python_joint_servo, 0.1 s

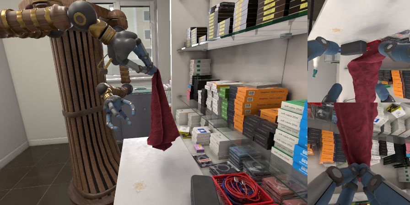R joints 64 78 -90 106 105 -48 -79, 739 -174 1243, 31 72 -62, -47 69 56, 3, tips 0 -9 181, 8 2 183, 1 14 184, -12 -2 184. L joints -73 -11 11 116 -44 -70 10, 498 -124 963, 83 -14 -54, -26 76 -59, 100, tips 0 60 179, 60 0 179, 0 -60 179, -60 0 179. Torso joints 517. Camera 1159 -672 1273, -61 75 -24, 78 62 -4
right.servo_j([1.114, 1.367, -1.564, 1.843, 1.836, -0.835, -1.384])
right.gripper.move(0.003)
right.move_thumb(0.000, -0.009, 0.181)
right.move_index(0.008, 0.002, 0.183)
right.move_middle(0.001, 0.014, 0.184)
right.move_ring(-0.012, -0.002, 0.184)
left.servo_j([-1.282, -0.184, 0.192, 2.020, -0.764, -1.221, 0.178])
left.gripper.move(0.100)
left.move_thumb(0.000, 0.060, 0.179)
left.move_index(0.060, 0.000, 0.179)
left.move_middle(0.000, -0.060, 0.179)
left.move_ring(-0.060, 0.000, 0.179)
torso.move(0.517)

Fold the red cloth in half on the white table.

right.servo_j([1.068, 1.341, -1.520, 1.738, 1.965, -0.968, -1.602])
right.gripper.move(0.000)
right.move_thumb(0.000, 0.009, 0.171)
right.move_index(-0.020, 0.000, 0.168)
right.move_middle(0.000, -0.015, 0.167)
right.move_ring(0.019, 0.000, 0.168)
left.servo_j([-1.282, -0.184, 0.192, 2.021, -0.764, -1.222, 0.178])
left.move_middle(0.000, -0.060, 0.178)
